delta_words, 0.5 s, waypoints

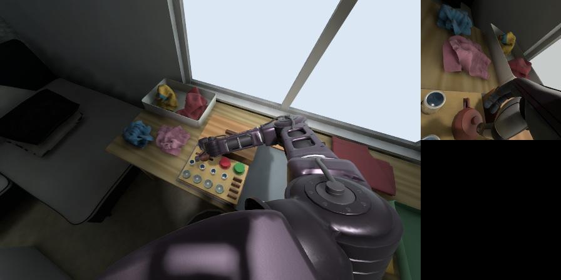R -34 653 350, 1 100 0, -43 1 90, 24, tips 13 21 105, 20 58 106, 6 58 105, -8 34 55, -18 33 50. Base. Head -21 57. Camera 1509, 0 84 54, 100 0 0

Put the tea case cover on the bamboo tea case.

R right 132 up 23 away 110 ccw 34 tipleft 1 open 57t500471499i500530499m500530500r500500499l500500500 B500500500 E501500
